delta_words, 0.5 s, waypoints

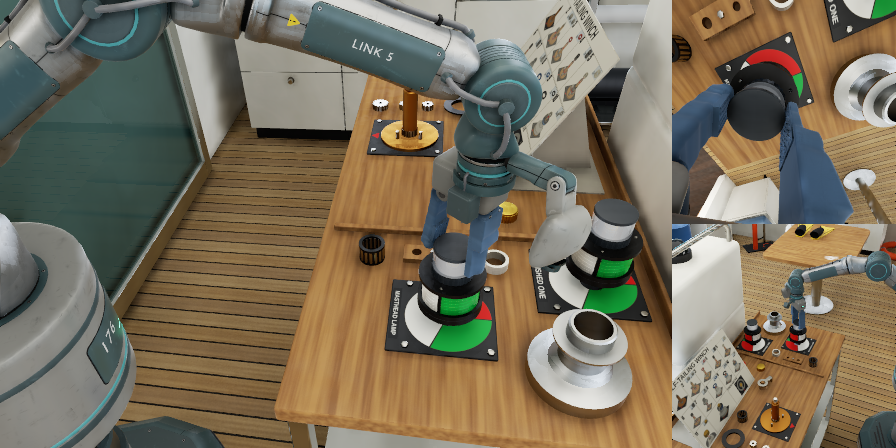R 145 498 504, -1 100 0, 66 1 -75, 55. Camera 634, -4 64 77, 100 7 0

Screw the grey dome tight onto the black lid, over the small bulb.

R left 3 down 1 near 3 tipnear 1 cw 10 close 11
